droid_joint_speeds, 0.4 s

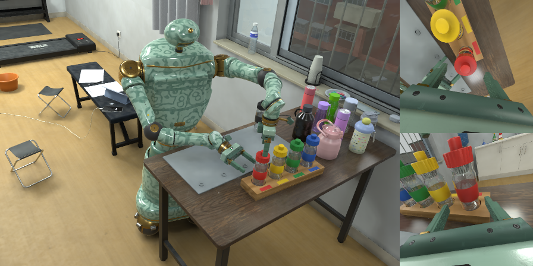R joints 62 -5 -87 72 -14 -56 -78, 588 194 840, 84 50 -21, 51 -86 -1, 82. L joints 111 24 -97 55 136 -112 129, 651 223 978, 1 0 -100, 89 -46 1, 85. Torso joints 247. Base. Camera 1729 -513 1840, -78 31 -54, 34 94 6

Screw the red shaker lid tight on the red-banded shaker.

[0.10, -0.14, 0.00, -0.34, -0.04, 0.22, 0.04, 0.25, -0.07, 0.04, 0.00, 0.08, -0.08, 0.09, -0.01, 0.23, 0.000, 0.000, 0.000, 0.000]
